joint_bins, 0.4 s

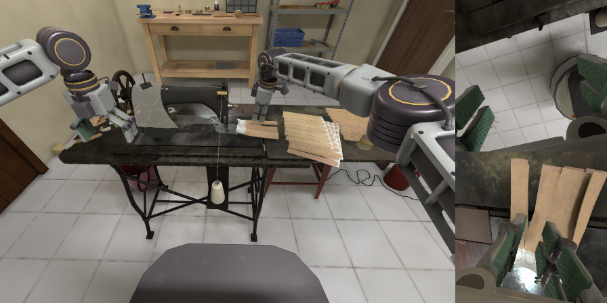R joints 99 11 -110 43 -73 73 -46, 799 -113 823, 19 6 -98, -96 24 -17, 24. L joints 95 68 -81 107 96 -102 40, 526 347 912, 0 0 -100, 0 -100 0, 112. Torso joints 163. Camera 110 4 1254, 73 2 -68, 2 -100 0

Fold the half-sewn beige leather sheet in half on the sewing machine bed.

122 115 118 111 123 141 162 0 128 128 128 128 128 128 128 255 128
